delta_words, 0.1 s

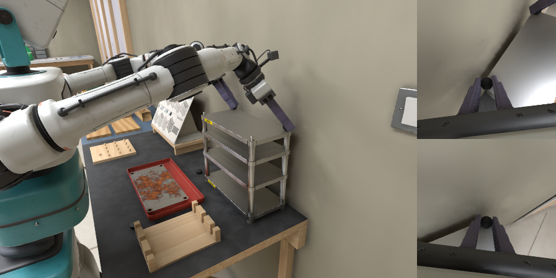R 232 265 727, 61 79 -3, -5 0 -100, 27. L 90 265 991, 54 82 -20, -35 -1 -94, 27. Base. Camera 582, -2 38 92, 100 5 0

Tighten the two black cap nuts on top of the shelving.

R up 1 near 1 cw 6 open 12 L right 0 cw 7 open 12 B500500500
